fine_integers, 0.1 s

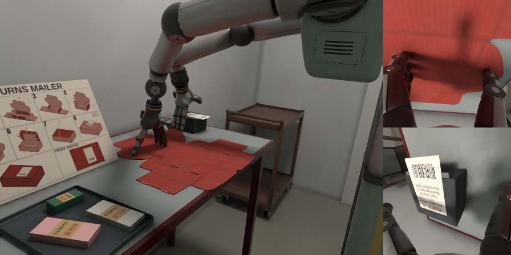R 658 -287 77, -2 -46 -89, 4 89 -46, 126, tips 0 -103 125, 23 100 132, 0 101 130, -23 100 131. L 642 34 19, 14 -3 -99, 5 100 -3, 126, tips 0 76 145, 23 -73 147, 0 -74 147, -23 -74 147. Base. Camera -17 865 407, 48 -83 -28, -86 -51 6
65812,-28671,7653,-764,-30399,7424,12610,0,-10253,12528,2303,9996,13154,0,10068,12984,-2303,10038,13117,64230,3369,1913,660,30015,-481,12610,0,7631,14478,2303,-7324,14717,0,-7408,14653,-2303,-7407,14654,0,0,0

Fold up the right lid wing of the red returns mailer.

65922,-28159,7473,-688,-30428,7235,12610,0,-10216,12549,2303,10864,11983,0,10949,12129,-2303,10765,11992,64056,3369,907,760,29994,-416,11769,0,6321,14886,2303,-5643,15200,0,-7409,14653,-2303,-7409,14653,-5,-9,-2
